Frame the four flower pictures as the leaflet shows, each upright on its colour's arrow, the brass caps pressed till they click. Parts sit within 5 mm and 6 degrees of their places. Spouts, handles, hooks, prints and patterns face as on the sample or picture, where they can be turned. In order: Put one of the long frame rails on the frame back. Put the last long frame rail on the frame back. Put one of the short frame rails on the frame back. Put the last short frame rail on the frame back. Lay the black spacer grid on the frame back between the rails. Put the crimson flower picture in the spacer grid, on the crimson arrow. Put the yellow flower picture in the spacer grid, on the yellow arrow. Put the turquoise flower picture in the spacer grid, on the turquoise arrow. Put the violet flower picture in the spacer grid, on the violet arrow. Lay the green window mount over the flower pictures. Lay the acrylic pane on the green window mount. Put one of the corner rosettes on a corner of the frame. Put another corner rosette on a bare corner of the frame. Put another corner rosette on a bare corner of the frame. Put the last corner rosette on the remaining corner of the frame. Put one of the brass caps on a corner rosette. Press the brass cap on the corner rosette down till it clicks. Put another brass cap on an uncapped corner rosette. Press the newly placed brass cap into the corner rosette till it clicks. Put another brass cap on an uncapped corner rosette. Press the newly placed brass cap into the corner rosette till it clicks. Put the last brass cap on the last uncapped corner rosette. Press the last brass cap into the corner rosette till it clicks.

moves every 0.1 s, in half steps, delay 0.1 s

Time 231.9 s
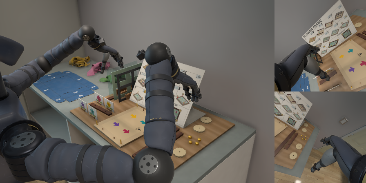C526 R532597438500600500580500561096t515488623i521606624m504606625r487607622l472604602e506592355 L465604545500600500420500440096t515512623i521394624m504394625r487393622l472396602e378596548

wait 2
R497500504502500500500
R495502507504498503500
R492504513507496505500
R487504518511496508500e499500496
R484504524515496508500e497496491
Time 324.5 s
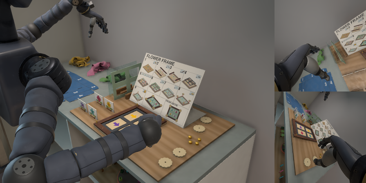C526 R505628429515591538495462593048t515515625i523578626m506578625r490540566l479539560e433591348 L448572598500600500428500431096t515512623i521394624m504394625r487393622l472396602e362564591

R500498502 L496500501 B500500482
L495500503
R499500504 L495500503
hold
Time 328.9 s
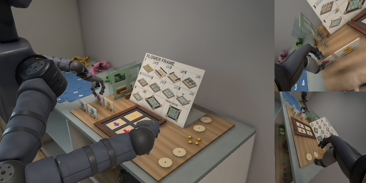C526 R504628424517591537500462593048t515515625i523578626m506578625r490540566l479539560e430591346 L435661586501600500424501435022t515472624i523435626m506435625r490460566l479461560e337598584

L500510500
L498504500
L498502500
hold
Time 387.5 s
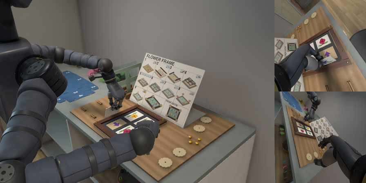C526 R504628424517591537500462593048t515515625i523578626m506578625r490540566l479539560e430590346 L465654528480596521434470569000t515462624i523450625m506448625r490457556l478458551e393595576

L490532484504518503500
L493514495
hold
L500500500
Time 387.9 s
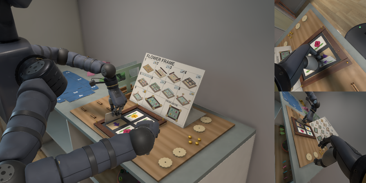C526 R504628424517591537500462593048t515515625i523578626m506578625r490540566l479539560e430591346 L464658526480595525440468574000t515462624i523450625m506448625r490457556l478458551e395596575

hold
hold
L500500500498496498500
L500504500499490496500
L500506498501486496500
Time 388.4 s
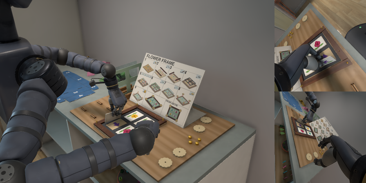C526 R504628424517591537500462593048t515515625i523578626m506578625r490540566l479539560e430591346 L464658526481595524438470573000t515462624i523450625m506448625r490457556l478458551e394596575

L502508498503486496500
L502510498503488496500
L503510496504490499500
L503510496508496503500
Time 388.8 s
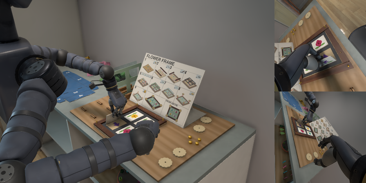C526 R504628424517591537500462593048t515515625i523578626m506578625r490540566l479539560e430591346 L465660525481595523431470566000t515462624i523450625m506448625r490457556l478458551e394598575

L503508496509500507500
L502504498511500508500
L500502498t502493498i500501500m500502499
L500500498498500498500t500501500i500499500m500501500
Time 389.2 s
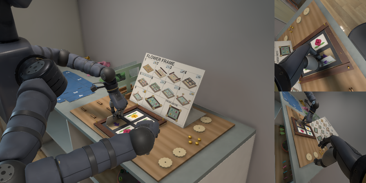C526 R504628424517591537500462593048t515515625i523578626m506578625r490540566l479539560e430591346 L465661525476593530432463563000t515462624i524450626m507447625r490457556l478458551e397597573

L500500498493500495500t500502500i500499500m500499500
L500500498491500493500t500503500i500497501m500497500
L501500496491500493500t500499500i500498501m500499500
L501502496493500493500t501500500i501495502m500498500
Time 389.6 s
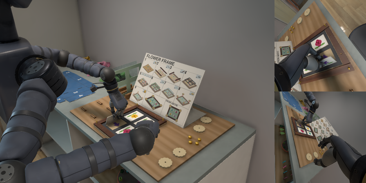C526 R504628424517591537500462593048t515515625i523578626m506578625r490540566l479539560e430591346 L466661524480595525430468564003t514466625i523449626m507445625r490457556l478458551e395598574

L500502498491502493500t501506500i500486501m500493500r500501502l500501501
L500506500487506492500t500509500i499489499m500489500r500500504l501503503
L500510502487510492500t500504500i500491500m500495500r500501504l501502505
L500510502487512492500t500506500i500491499m500492500r500503504l500501503
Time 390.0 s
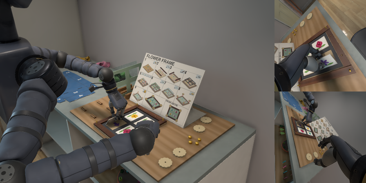C526 R504628424517591537500462593048t515515625i523578626m506578625r490540566l479539560e430591346 L466663523486597518431477569019t515471625i523438626m507437625r490458559l478461553e391601575

L502510502485512492500i501494499m500495500r500502504l500500502
L502512502485512492500t500507500i500493499m500492500r500502503l500500502
L499510504487510492500t500504500i500496500m500496500r500500502
L495508507487506492500t500505500i500495500m500494500r500500502l501500502
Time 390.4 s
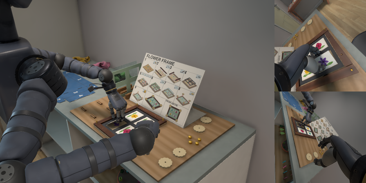C526 R504628424517591537500462593048t515515625i523578626m506578625r490540566l479539560e430591346 L466665523493599509436489576033t515477625i524429625m507429625r490460564l478461557e387604576

L493508509487502490500t500506500i500494500m500494500
L495508507487500490500r500500502l500500502
L493508507489500490500t500505500i500495500m500495500
L493508507489500490500l500500501
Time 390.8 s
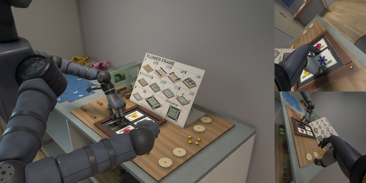C526 R504628424517591537500462593048t515515625i523578626m506578625r490540566l479539560e430591346 L466667525500600500437500578045t515483625i524423625m507423625r490460566l479461559e380607577

L495508505489500492500t500505500i500495500m500495500
L500506502491500493500
L505504497495500495500
L507500491e506498499
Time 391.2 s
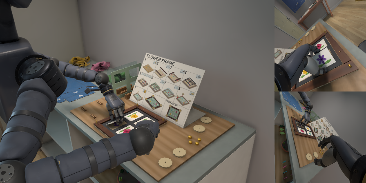C526 R504628424517591537500462593048t515515625i523578626m506578625r490540566l479539560e430591346 L465668525506600493438509578055t514488625i524418625m507418625r490460566l479461559e377609576

L510500485502500502500
L512500486509500507500
L510500485516500513500
L510500487520500517500
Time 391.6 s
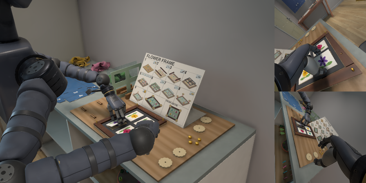C526 R504628424517591537500462593048t515515625i523578626m506578625r490540566l479539560e430590346 L467668523503600497437504578056t514488625i524418625m507417625r490460566l479461559e383607575

L508500489516500515500
L505498495509500507500
hold
hold
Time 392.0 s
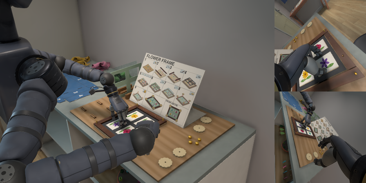C526 R504628424517591537500462593048t515515625i523578626m506578625r490540566l479539560e430590346 L468668521494600506437492578056t514488625i524418625m507417625r490460566l479461559e388605574

hold
L500488500
L499474506t501495500i500504500m500504500
L499462532500500498500t501487500i500512500m500512500
